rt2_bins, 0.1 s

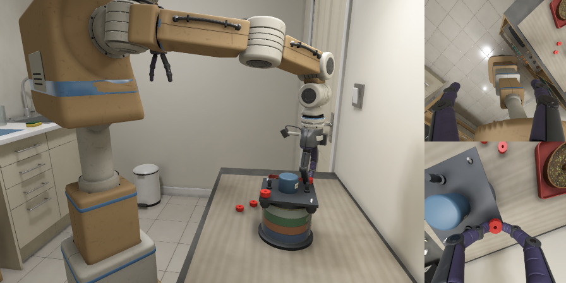R 425 -514 168, 1 0 -100, 98 21 1, 17, tips 0 -17 145, 0 17 146. L 327 117 444, 0 0 -100, 0 -100 0, 126, tips 0 75 146, 0 -74 147. Base. Camera -247 -875 467, 63 73 -25, 76 -65 -2

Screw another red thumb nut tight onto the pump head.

0 127 128 128 128 128 107 250 128 128 128 128 128 128 128 128 128 128 128 128 0 128 128 128 128 128 128 128 128 128
